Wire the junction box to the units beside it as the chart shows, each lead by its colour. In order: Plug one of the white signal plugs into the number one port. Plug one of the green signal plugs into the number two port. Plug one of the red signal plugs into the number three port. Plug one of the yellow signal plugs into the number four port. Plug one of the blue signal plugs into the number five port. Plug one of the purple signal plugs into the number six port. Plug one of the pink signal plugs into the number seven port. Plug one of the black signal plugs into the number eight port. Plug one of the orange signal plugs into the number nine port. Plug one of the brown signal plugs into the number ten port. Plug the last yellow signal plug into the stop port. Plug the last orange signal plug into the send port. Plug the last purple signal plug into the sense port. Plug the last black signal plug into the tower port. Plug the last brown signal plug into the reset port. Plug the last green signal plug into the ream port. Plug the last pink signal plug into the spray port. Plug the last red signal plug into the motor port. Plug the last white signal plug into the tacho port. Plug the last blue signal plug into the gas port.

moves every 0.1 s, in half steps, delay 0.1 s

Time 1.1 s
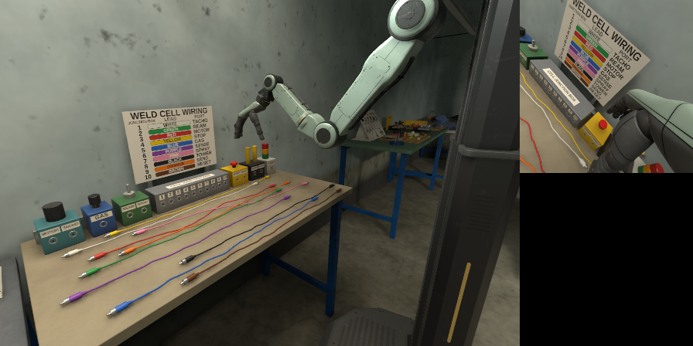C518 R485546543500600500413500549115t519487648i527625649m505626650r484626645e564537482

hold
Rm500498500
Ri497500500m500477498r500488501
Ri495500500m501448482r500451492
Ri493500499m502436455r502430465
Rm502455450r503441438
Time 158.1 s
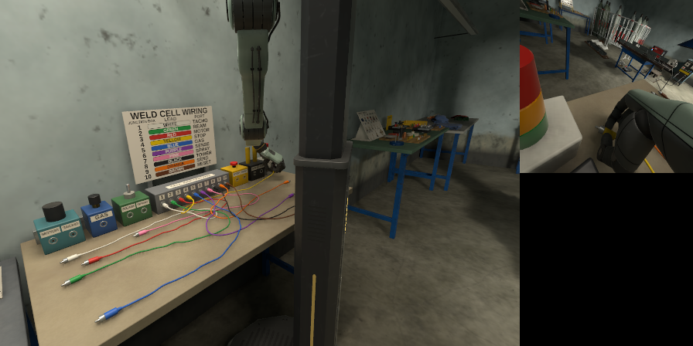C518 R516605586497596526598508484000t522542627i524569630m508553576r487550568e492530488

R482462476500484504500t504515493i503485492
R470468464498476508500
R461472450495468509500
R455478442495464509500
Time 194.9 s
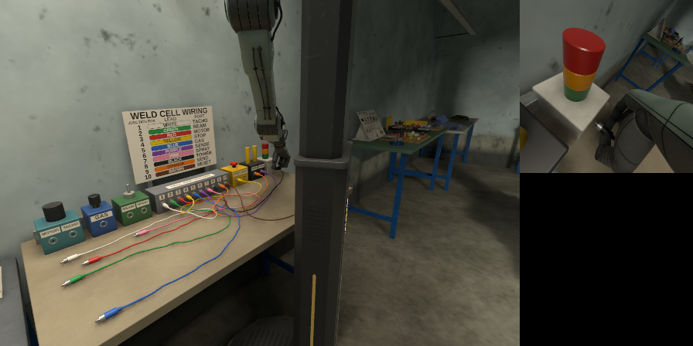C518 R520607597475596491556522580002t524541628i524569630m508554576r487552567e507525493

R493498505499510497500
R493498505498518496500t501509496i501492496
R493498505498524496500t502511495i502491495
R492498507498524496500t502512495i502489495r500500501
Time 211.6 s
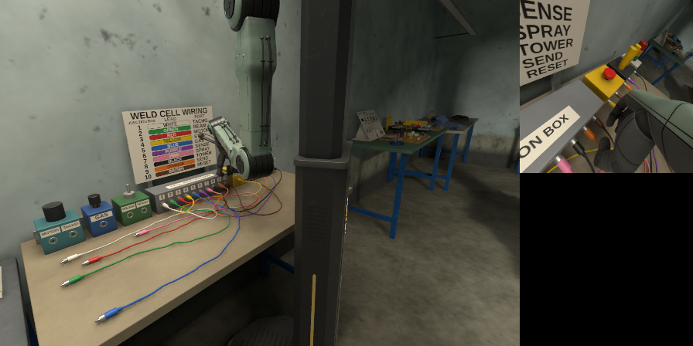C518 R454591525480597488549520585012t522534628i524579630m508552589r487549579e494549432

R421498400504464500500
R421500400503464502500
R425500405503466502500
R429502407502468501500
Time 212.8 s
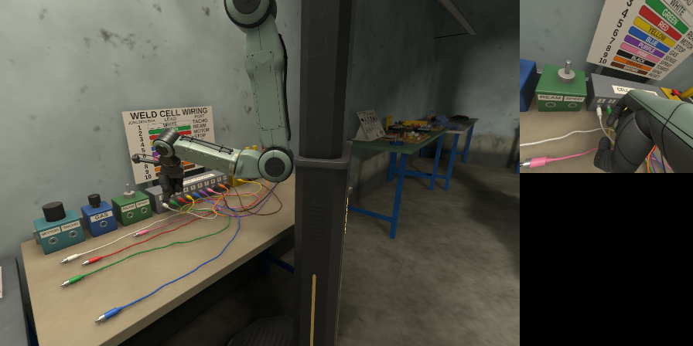C518 R409592461490599490478508597012t523534628i524579630m508552589r487549579e510548426

R434508389502464504500
R438510386502466504500
R441508386502466504500
R445510383501464503500
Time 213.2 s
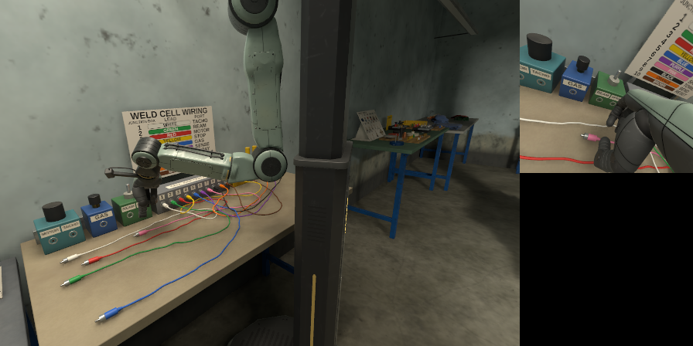C518 R396594436490599491454503589012t523534628i524579630m508552589r487549579e504549430

R447512382500466504500
R450514382500472504500
R455518380500478504500
R462524381499486502500
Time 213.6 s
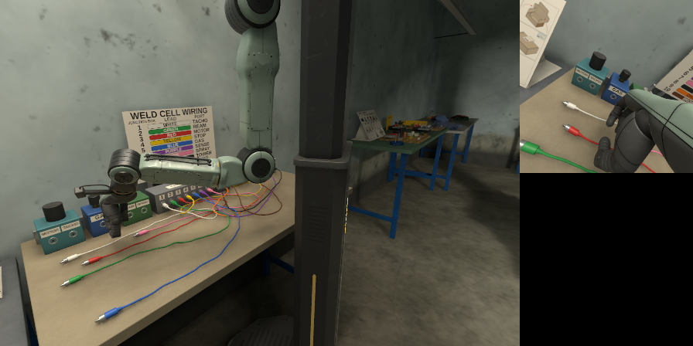C518 R385597410490599491435500576012t523534628i524579630m508552589r487549579e494549428

R470528395497492501500
R482532423
R492528454
R497514480
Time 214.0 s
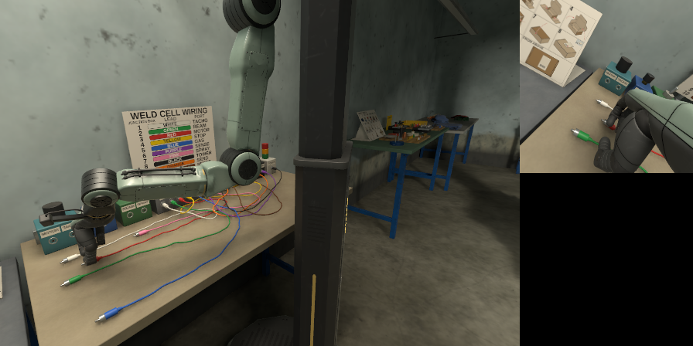C518 R379604390490599491432500573012t523534628i524579630m508552589r487549579e483548421

hold
R500500500500498500500
hold
R500502500
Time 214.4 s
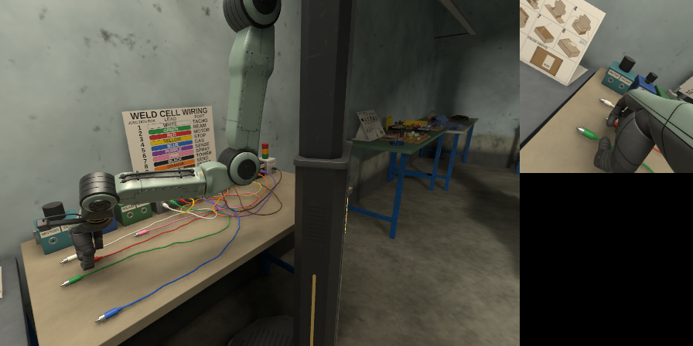C518 R379604389490599491431500572012t523534628i524579630m508552589r487549579e483548420

R495504497500502500500
R485510487500506500500
R477520480500508500500
R479534481500508500500
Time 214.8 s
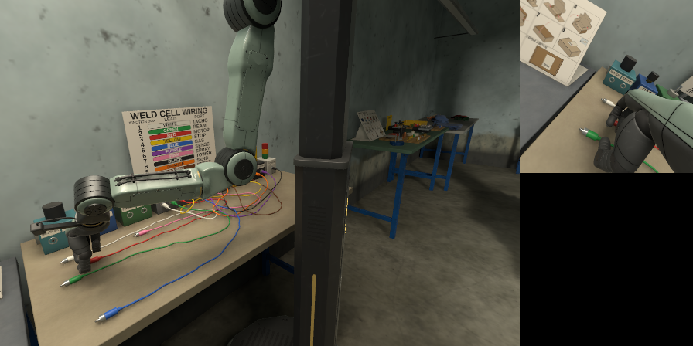C518 R377606387490599491433500574012t523534628i524579630m508552589r487549579e481548419

R487542486500508500500
R494540494
R498530499
R502514501
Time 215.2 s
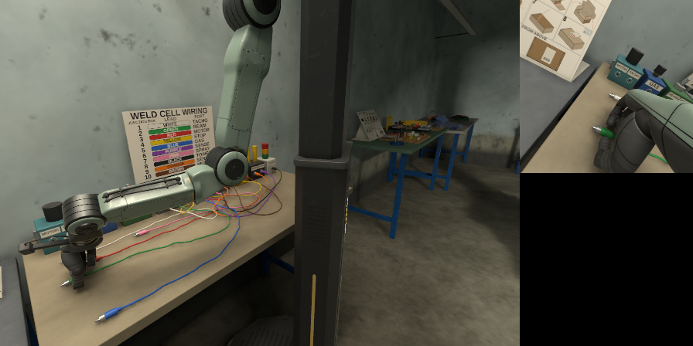C518 R374615385489599492436500577012t523534628i524579630m508552589r487549579e475546415

hold
hold
Rt500502501i500498501
Rt500504501i500496501
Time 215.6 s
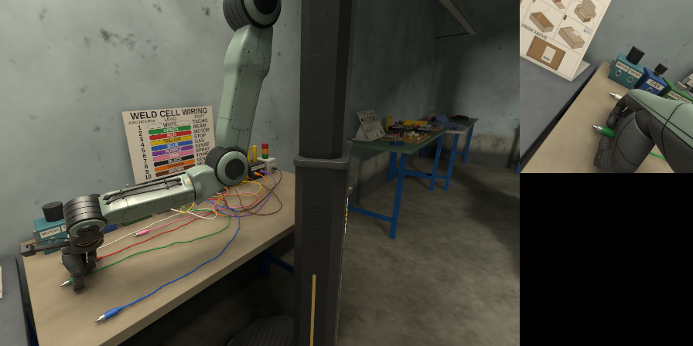C518 R374615385489599491436500577012t523534628i524579630m508552589r487549579e475546415

hold
Ri500495500
Rt499502500i500495500
Ri501495500
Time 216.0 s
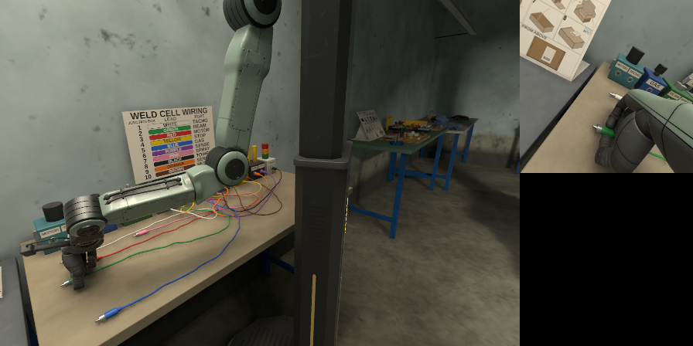C518 R375615385489599491436500577005t523538628i524574630m508552589r487549579e475546415

Rt500502500i501495500
Rt500497500i500500501
Rt500502498i500496498m500500499r500500499
Rt501509496i501491495m500500497r500500496
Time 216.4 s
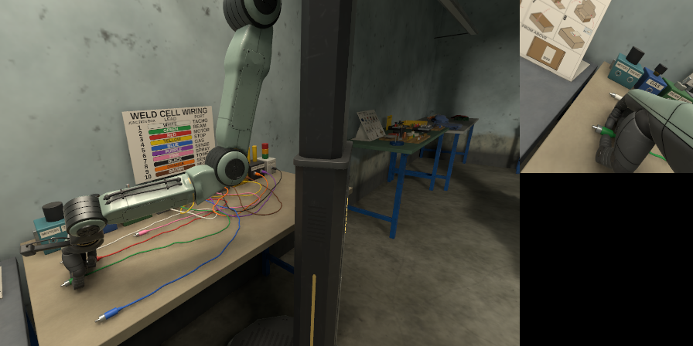C518 R374615385489599491436500577003t522538628i525570630m508552589r487549579e475546415

Rt502516493i503486492m500500496
Rt502514494m500500496r500500496
Rt502515494i503486493m500500496r500500497
Rm500500496r500500497
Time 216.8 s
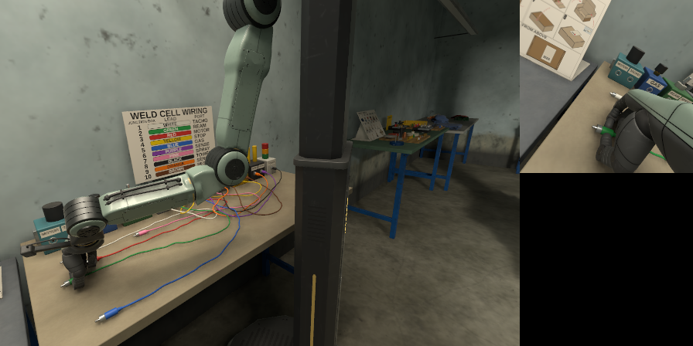C518 R375615385489599491436500577000t523541627i527568629m508552584r487549575e475546415

Rm500500496r500501497
Rm500500496r500501497
hold
R499500502t505515493m500501497r500501497
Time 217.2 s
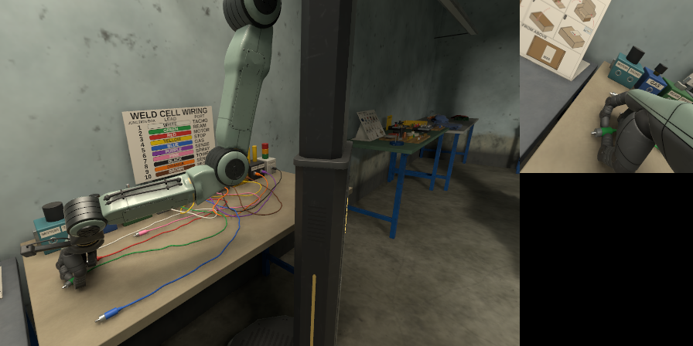C518 R375615385489599491436500577000t521542627i535565629m508552579r486550571e475546415

R497480505495500504500
R493456512490502510500
R486442533488516509500t506511495i493490494m500501498r500501498
R478440554489532507500t506508496i492492495
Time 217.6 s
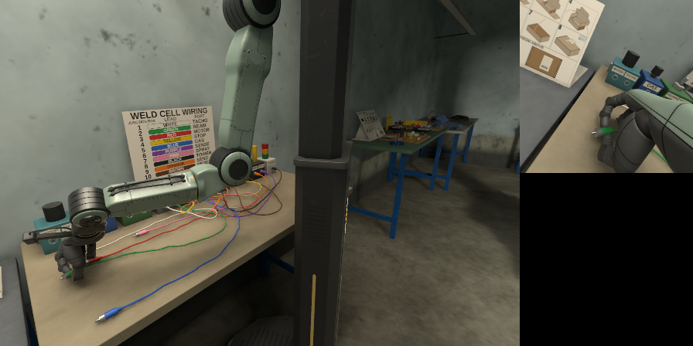C518 R373609387484598487438501579000t521542627i535566629m508553577r486551568e478547417

R477454565490544501500t506510495i493490494r500501499
R479474566492550493500t505512494
R485486567494552490500t503515493
R490490570493552492500t502516492i503488493
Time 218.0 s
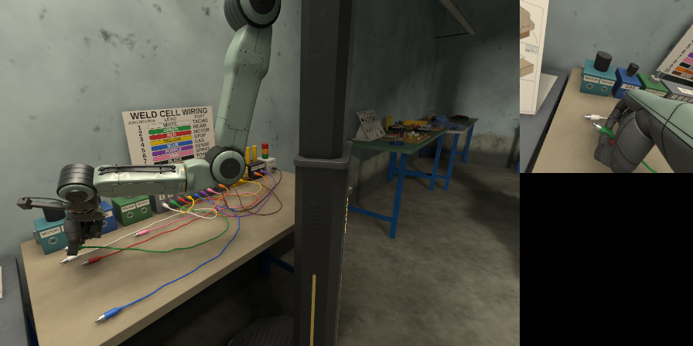C518 R368600401480597485468508594001t526541628i525568630m508554575r486552567e473546418

R495494573491552492500
R501498574491552492500t501515493i502487493
R508500571491552492500i500486491
R513504570490552494500
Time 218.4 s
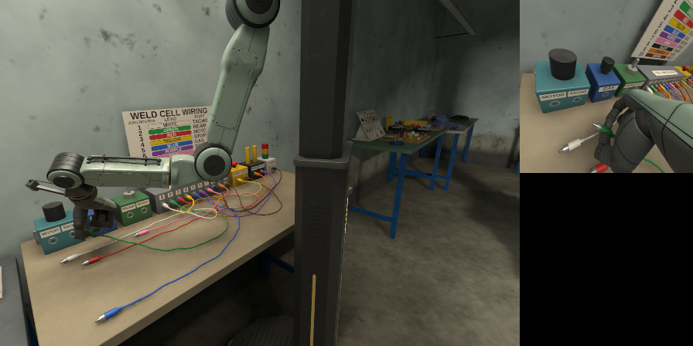C518 R368599417480597486508516598001t526541627i524568630m508554575r486552567e464544418

R519504568490552497500i503487492
R527506566490552497500
R533508563489552499500
R538510563489552499500i501486491
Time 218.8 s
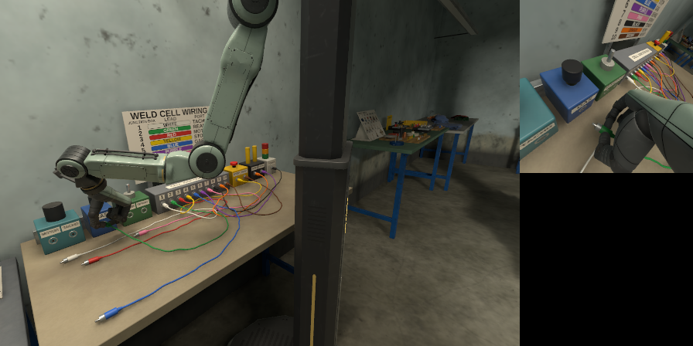C518 R372600432476596486546524586001t526542627i527568630m508554575r486552567e461543423

R545514567489548499500
R551520568490542501500
R538524558495526501500
R518526545498508499500
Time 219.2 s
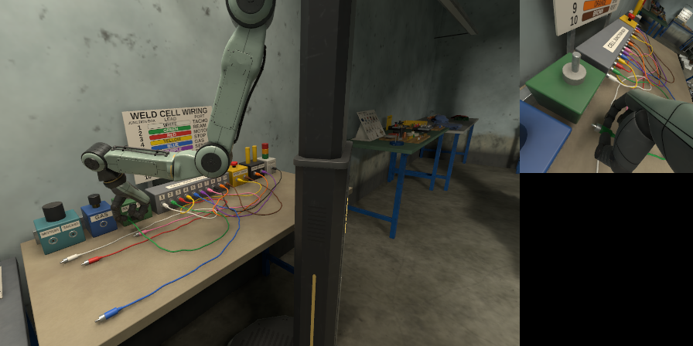C518 R382604447471595487572530563000t525542627i528568630m508554575r486552567e464544429

R504518525t501513494i499486492
hold
Rt502513494
Rt502509496i502492495
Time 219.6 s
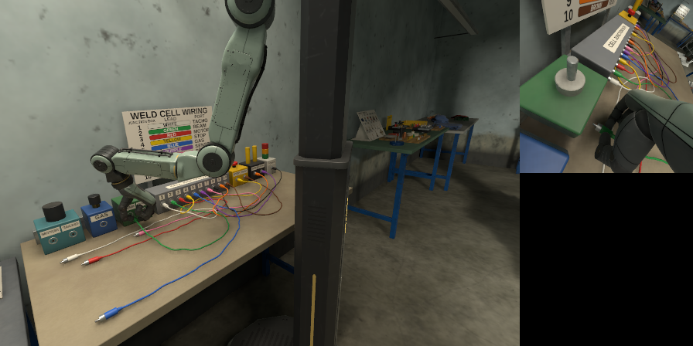C518 R383607451472595487573530562001t525541627i524568630m508554575r486552567e465544431

Rt501507497i501493496
hold
R499500502
hold
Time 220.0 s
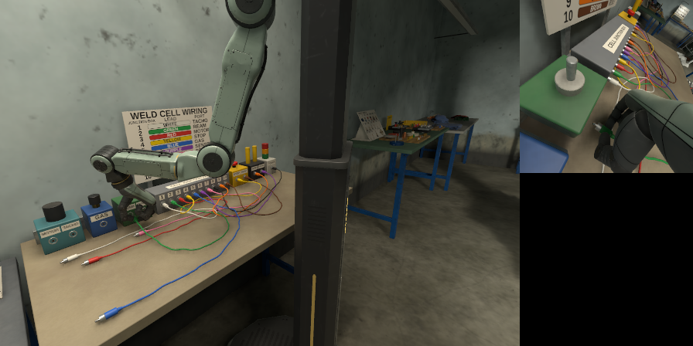C518 R383607451472595487573530562001t526541628i524569630m508554575r486552567e465544430

R499498502
hold
hold
hold
R499500502500502500500
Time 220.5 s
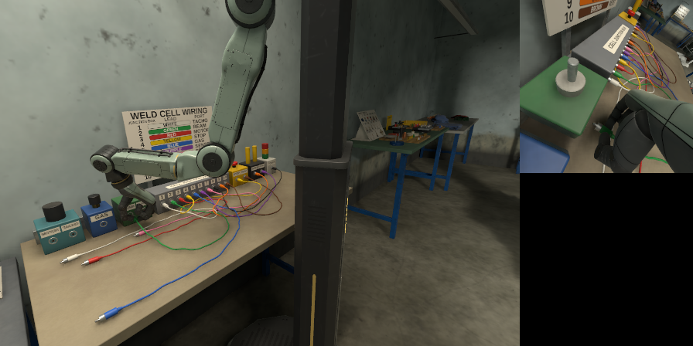C518 R383607451472595487573530562001t526541628i524569630m508554575r486552567e465544431

hold
R499500502
R497500501
Rt499507498
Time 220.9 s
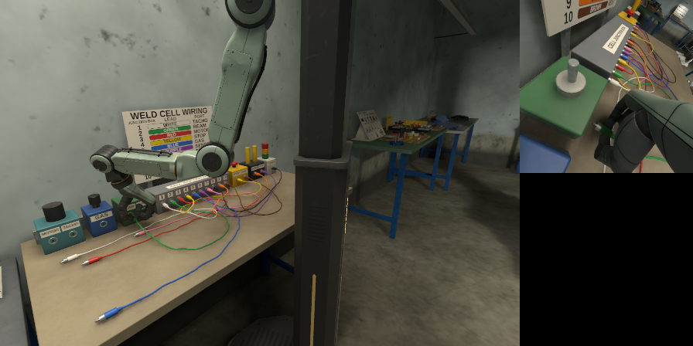C518 R383607452472595488573530561001t526541628i524569630m508554575r486552567e465544431

R500500500
hold
hold
hold
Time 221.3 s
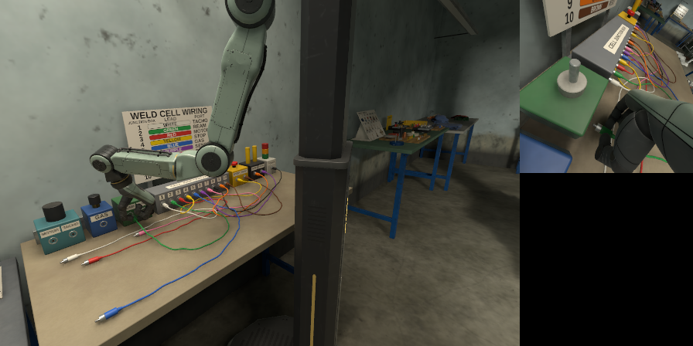C518 R382607452472595488573530561001t524541628i524569630m508554575r486552567e465544431

hold
hold
R499500502
hold
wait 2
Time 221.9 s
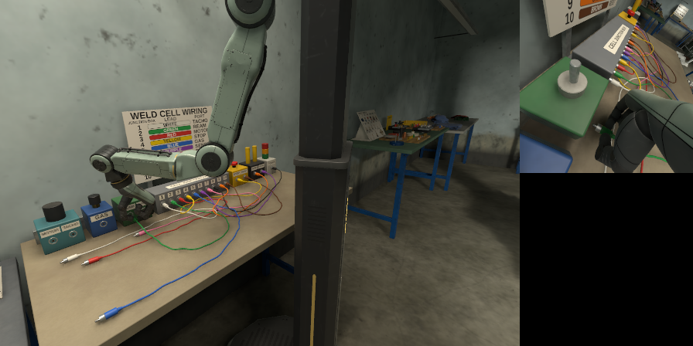C518 R382607452472595487573530561001t524541628i524569630m508554575r486552567e464544431

R497498501500494500500
R495496501502488501500
R493498505
R491500508
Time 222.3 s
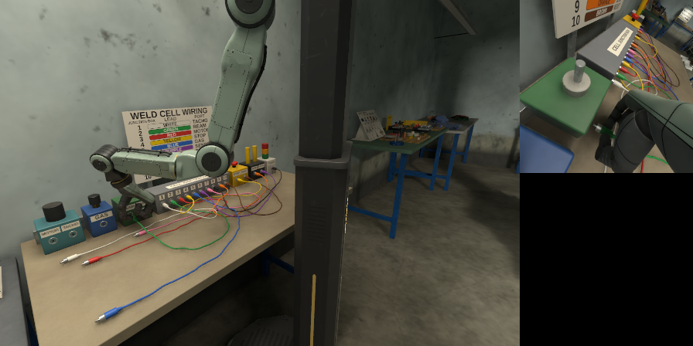C518 R381607452472595487570530565001t524541628i524569630m508554575r486552567e465544431

R490500510
R493500508
R494498506
R493498505500504500500t501509496i502491495
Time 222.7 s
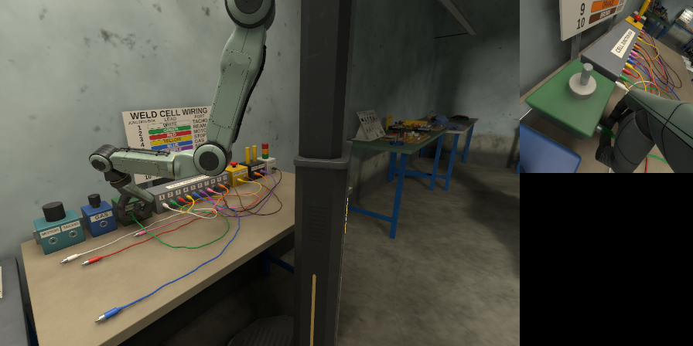C518 R380607454472595487570530565001t523541628i524569630m508554575r486552567e463544431

R492498507498506499500t501510495i502490494
R492498507498506499500t501512494i502488493
Rt502513494i503487493
Rt503515493i503485491
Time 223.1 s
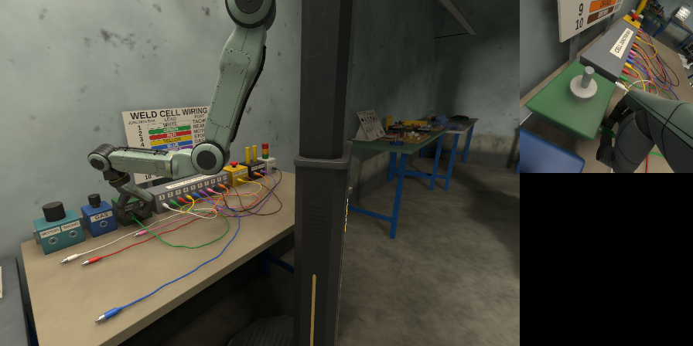C518 R379606455472595487572530563001t522541628i524569630m508554575r486552567e461543432

Rt503514493
Rt503515493i501483490
hold
R488498505500502500500
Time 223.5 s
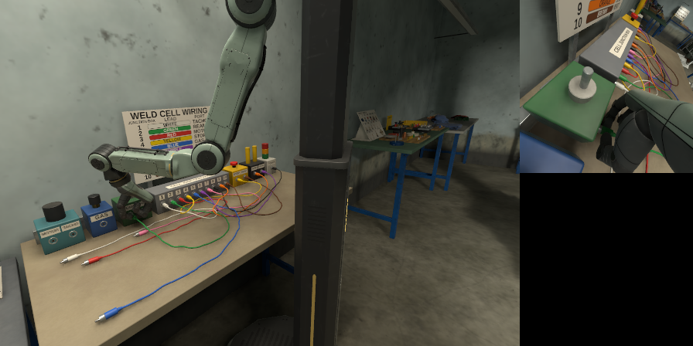C518 R379607455472595487572530562000t523542628i527569630m508554575r486552567e461543432

R486498508
R484496512500502500500
R483498513
R483498513
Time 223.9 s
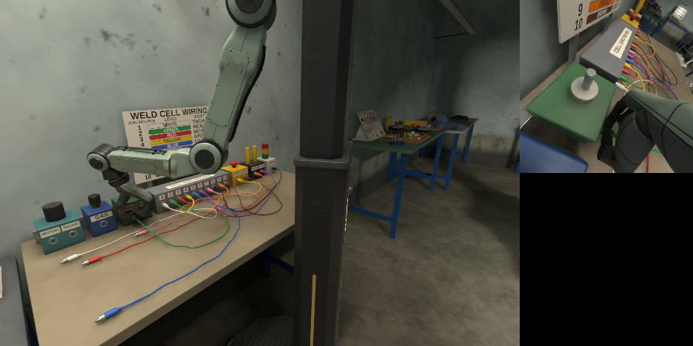C518 R378606455472595488574529561000t521542628i525569630m508554575r486552567e460542432

hold
R489498507499500502500
hold
hold
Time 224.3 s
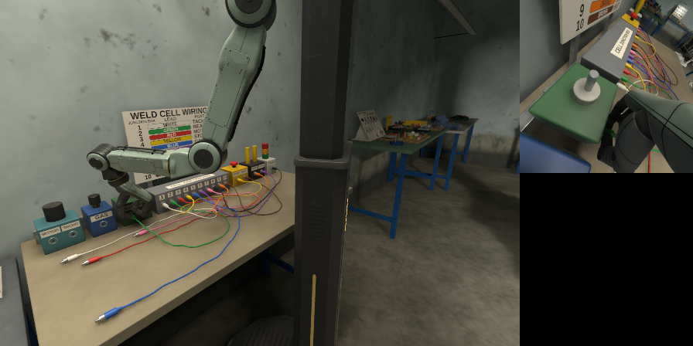C518 R378607456472595487574530561000t521542628i525569630m508554575r486552567e459542432

R493498505
R497498501
R500498496500496500500
R503500495502492501500
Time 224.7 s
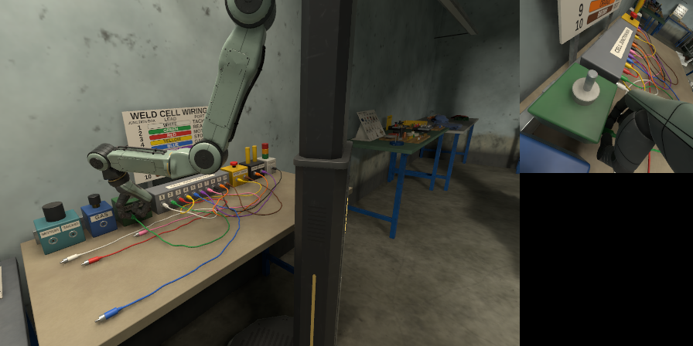C518 R378607456472595487573530561000t522542628i525569630m508554575r486552567e460542432

R505500496
R505500496500496500500
hold
R504500498500500500500
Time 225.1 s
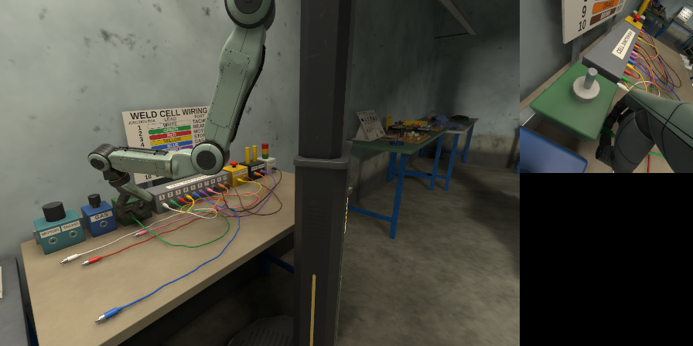C518 R378606455472595487571530564000t524542628i525569630m508554575r486552567e461543432

Rt502514493i502485491
Rt501507497i501492496
R500500500t499500500i499500500
Rt499499500i498500500
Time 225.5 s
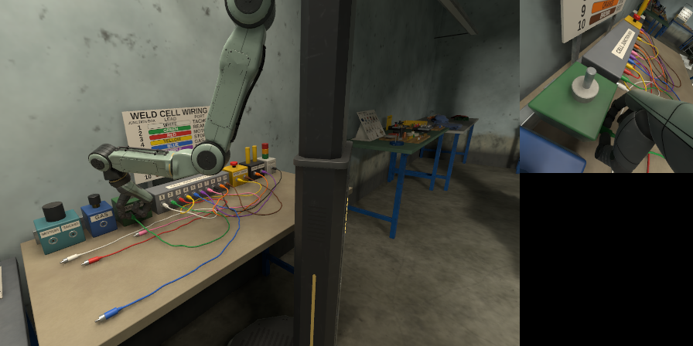C518 R379607455472595487571530564001t525541628i527569631m508554575r486552567e462543432

Ri499500500
R500500500t500499499i499500499
R499500502i499501499
R506484501t500495500i499506499m500500501r500499501
R517460503500496500500t500492500i499510499m500499507r500498506
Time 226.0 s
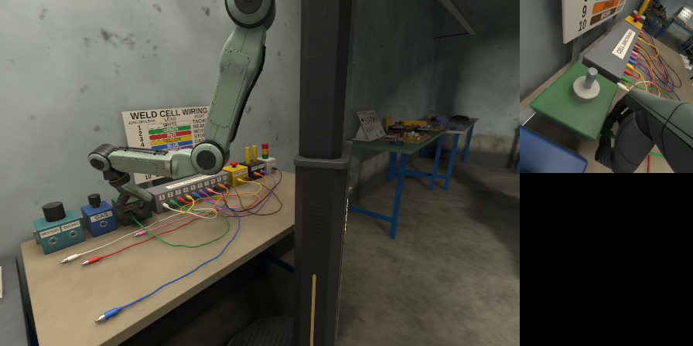C518 R378607455472595487571530564004t524539628i525571631m508554575r486552567e461543432

R526454503502482497500t499493501i499508500m500498510r500497508
R527462501504460493500t499498501i499503501m500498509r500497508
R527474497507448492500m500500507r500499506
R528484495509444492500r500500504
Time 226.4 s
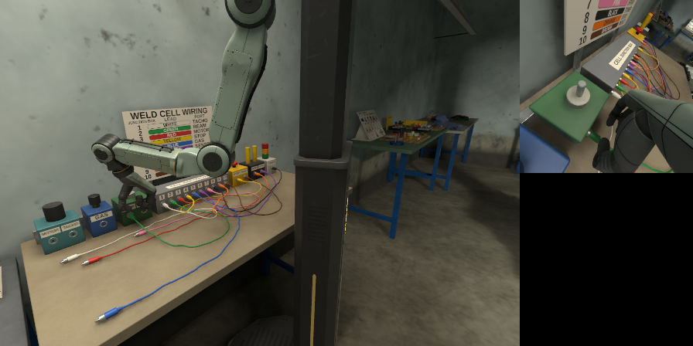C518 R383598456476596484561528575014t523532629i524580630m508552585r487548575e467545431

R529494494509442492500m500501503r500501503
R528498491510442494500
R528502491511444497500r500500501
R528504491511444497500
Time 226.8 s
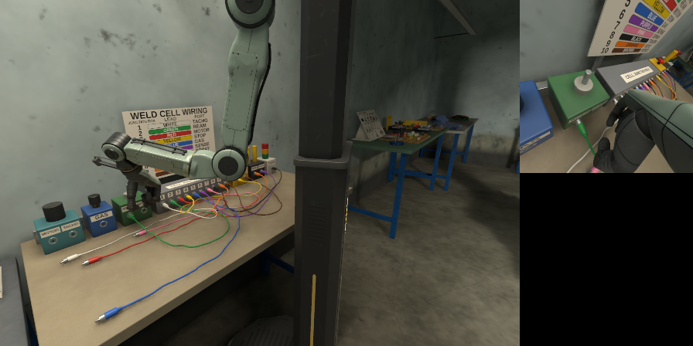C518 R390596454489598483524519595014t523533629i523579631m508553589r487549579e478548429

R528508488511444497500
R528512488510444499500
R527514490511444501500
R524516491511444501500
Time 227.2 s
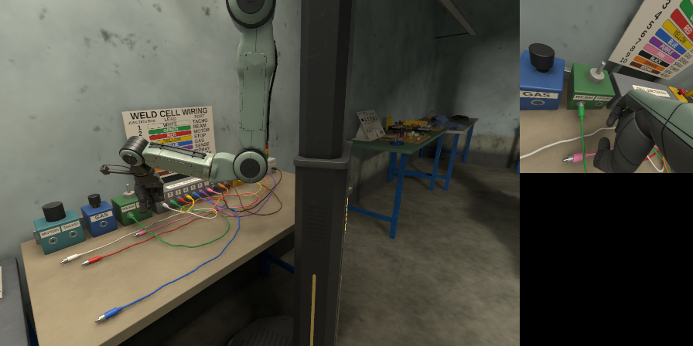C518 R397597452498599489481511598013t523533629i523579631m508553589r487548580e493549429

R524524491508454502500
R521536491505472503500
R514532492502486504500
R506516497
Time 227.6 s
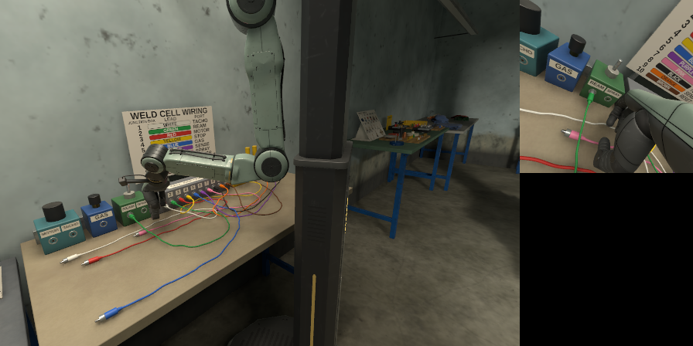C518 R402603450500600495449504586013t523533629i523579631m508553589r487548580e507549429

hold
R500500500500500500500
hold
R500508500
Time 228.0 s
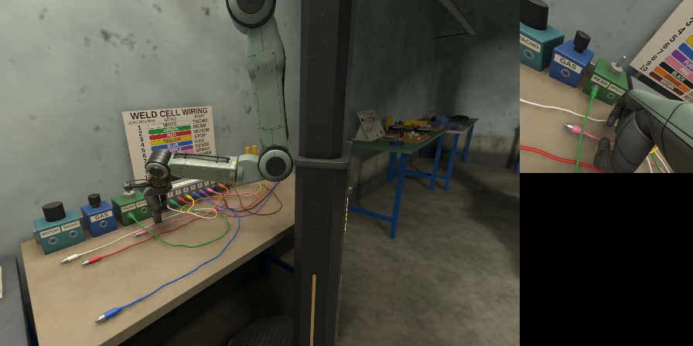C518 R403605450499600496447503585013t523533629i523579631m508553589r487548580e509548429

R500522500
R498532499
R497536498
R492532491499502502500
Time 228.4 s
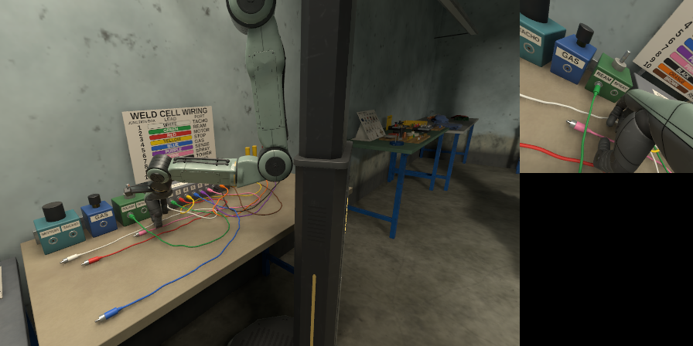C518 R402610450499600496447503585013t523533629i523579631m508553589r487548580e509548429

R482524483499504506500
R476512477499506511500
R474504473497508514500
R474502476498508512500
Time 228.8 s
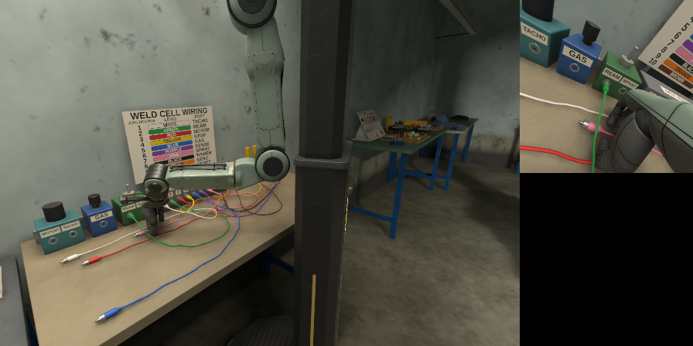C518 R398615446493600495450501587013t523533629i523579631m508553589r487548580e506549429

R479502481498504508500
R486500488498502503500
hold
hold
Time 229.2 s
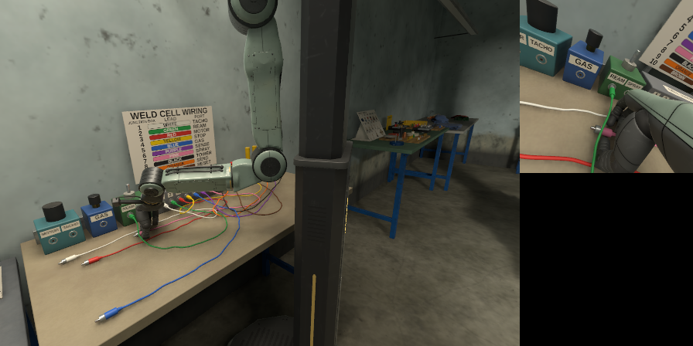C518 R394615442488599494453500588013t523533629i523579631m508553589r487548580e504549429

hold
R500502500
R500506500
hold
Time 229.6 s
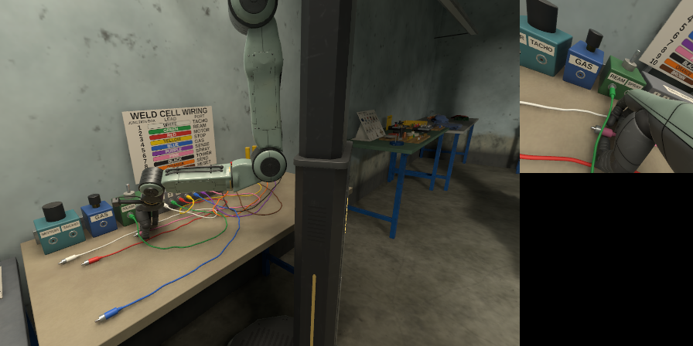C518 R394615442488599494453500588013t523533629i523579631m508553589r487548580e504549429

hold
Rt499503500i500497500
Rt499505500i500495500
hold
Rt500503500i500495500
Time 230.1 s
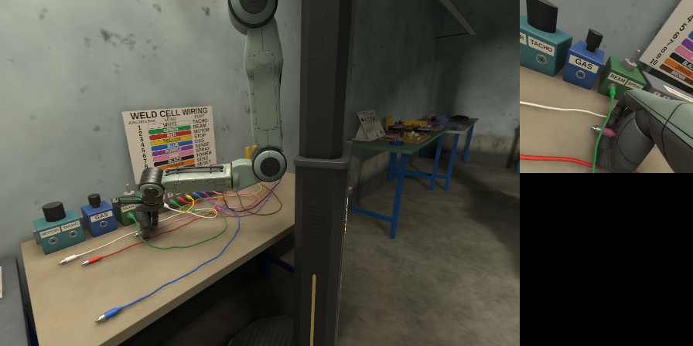C518 R394615442488599494453500588009t522537628i523576630m508553589r487548580e504549429

Ri501495500
hold
Rt500502500i500495500
Ri500495500
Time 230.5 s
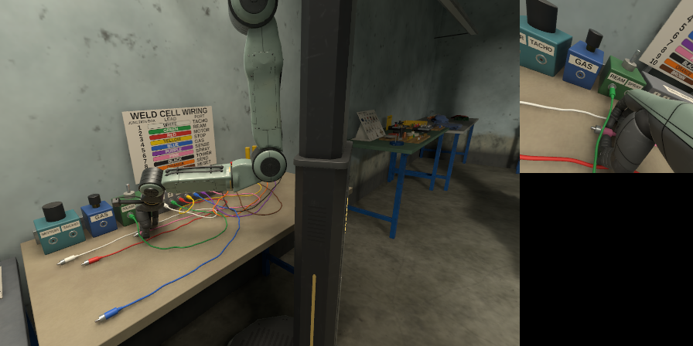C518 R394615442488599494453500588004t522539628i524572630m508553589r487548580e504549429

Rt500498500i500499500
Rt501505498i501494497m500500499r500500498
Rt502512495i503488494m500499496r500500496
Rt502517492i503484491
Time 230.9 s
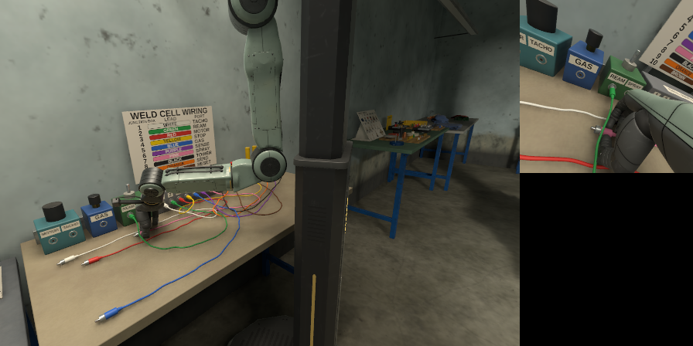C518 R394615442488599494453500588002t522540628i524570630m508553589r487548579e504549429

Rm500500496r500500496
Ri502485492m500500496r500500497
Rm500500496r500500497
Rt502515493m500500496r500501497
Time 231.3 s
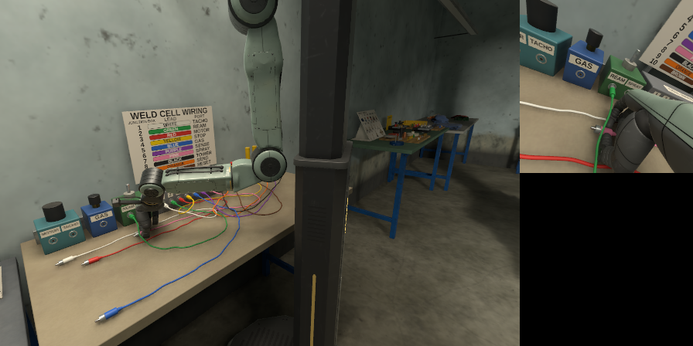C518 R394615442488599494453500588000t522542628i528568630m508552583r487549574e504549429

Rm500500496r500501497
hold
Rt503515493m500500497r500501497
hold
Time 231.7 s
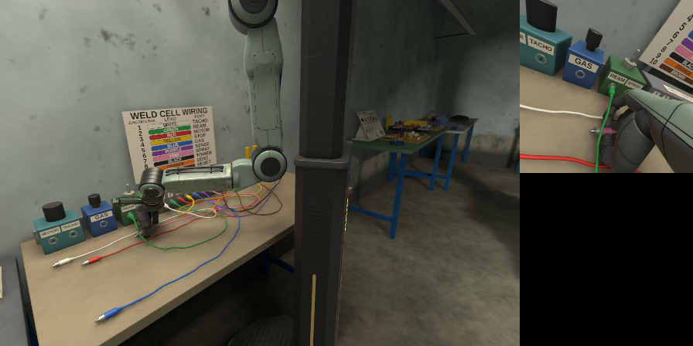C518 R394615442488599494453500588000t521542628i531567630m508552579r487550571e504549429

Rm500501498r500501498
R504500505
R515496513502500497500i497486492m500502499r500501499
R527494522504500493500
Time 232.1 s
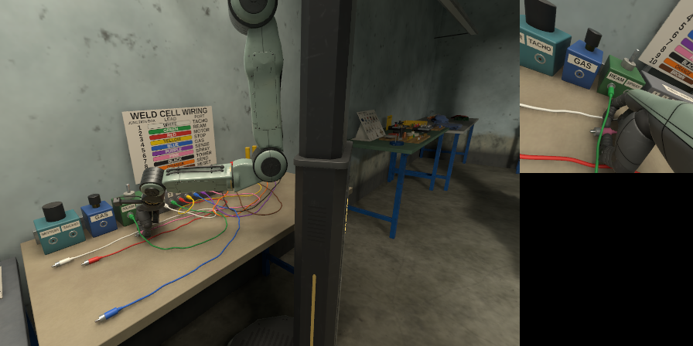C518 R395615443488599494453500588000t521542628i531567630m508553576r486551568e504549429

R534494526505500491500
R536496530506500490500
R536498530505500491500t504516492i501484491
R527488525
